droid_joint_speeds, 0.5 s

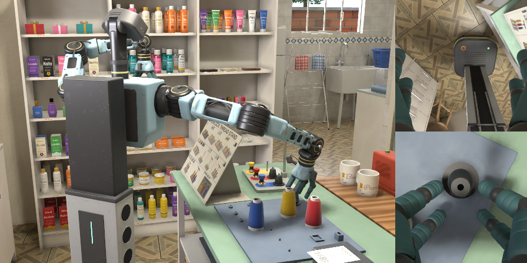R joints 110 105 -132 77 103 -66 0, 295 -616 52, 11 18 -98, 86 -51 0, 36, tips 19 -26 131, 19 26 131, -19 26 131, -19 -26 131. L joints 128 34 -106 89 -60 97 -38, 472 146 394, 0 0 -100, 0 -100 0, 112, tips 19 66 131, 19 -66 131, -19 -66 131, -19 66 131. Torso joints 714. Base. Camera -1237 -873 672, 89 39 -24, 40 -92 -1

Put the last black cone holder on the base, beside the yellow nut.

[-0.11, -0.06, -0.01, -0.04, 0.10, 0.09, -0.04, 0.76, 0.000, 0.013, 0.000, 0.000, -0.011, 0.000, 0.000, -0.012, 0.000, 0.000, 0.012, 0.000, 0.00, 0.00, 0.00, 0.01, 0.00, -0.01, 0.00, 0.00, 0.000, 0.000, 0.000, 0.000, 0.000, 0.000, 0.000, 0.000, 0.000, 0.000, 0.000, 0.000, 0.003, 0.000, 0.000, 0.000]
